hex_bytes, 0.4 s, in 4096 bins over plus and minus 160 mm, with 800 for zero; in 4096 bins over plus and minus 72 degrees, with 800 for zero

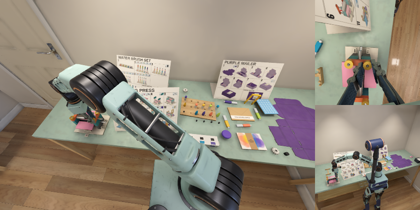R -397 619 362, -1 100 0, 21 0 -98, 23. Base. Head 6 53. Camera 754, 0 80 60, 100 0 0

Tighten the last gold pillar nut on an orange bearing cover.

8008008007F9805A2BE71800800800800800
